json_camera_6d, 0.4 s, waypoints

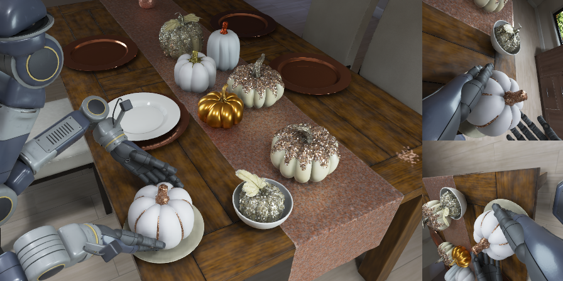R -140 143 800, 36 -61 71, 33 79 51, 28, tips 56 104 74, 26 140 101, 4 153 103, -18 139 103, -40 122 87. L -148 121 894, 23 84 -50, -73 -19 -66, 30, tips 56 -104 75, 27 -143 97, 5 -154 102, -18 -139 103, -40 -123 85. Camera 794, 1 -76 -64
{"right": {"position": [-0.140, 0.143, 0.800], "rotation": [0.871, -0.052, -0.489, 0.333, 0.794, 0.508], "gripper": 0.028, "thumb": [0.056, 0.104, 0.074], "index": [0.026, 0.140, 0.101], "middle": [0.004, 0.153, 0.103], "ring": [-0.018, 0.139, 0.103], "little": [-0.040, 0.122, 0.087]}, "left": {"position": [-0.148, 0.121, 0.894], "rotation": [0.646, -0.509, -0.569, -0.730, -0.192, -0.656], "gripper": 0.030, "thumb": [0.056, -0.104, 0.075], "index": [0.027, -0.143, 0.097], "middle": [0.005, -0.154, 0.102], "ring": [-0.018, -0.139, 0.103], "little": [-0.040, -0.123, 0.085]}}

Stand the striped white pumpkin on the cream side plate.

{"right": {"position": [-0.143, 0.145, 0.774], "rotation": [0.872, -0.048, -0.486, 0.336, 0.781, 0.526], "gripper": 0.029, "thumb": [0.057, 0.104, 0.075], "index": [0.027, 0.142, 0.098], "middle": [0.004, 0.153, 0.103], "ring": [-0.017, 0.139, 0.104], "little": [-0.040, 0.123, 0.084]}, "left": {"position": [-0.146, 0.099, 0.899], "rotation": [0.649, -0.517, -0.558, -0.726, -0.204, -0.656], "gripper": 0.029, "thumb": [0.055, -0.104, 0.075], "index": [0.027, -0.143, 0.097], "middle": [0.005, -0.154, 0.103], "ring": [-0.017, -0.141, 0.102], "little": [-0.040, -0.123, 0.085]}}
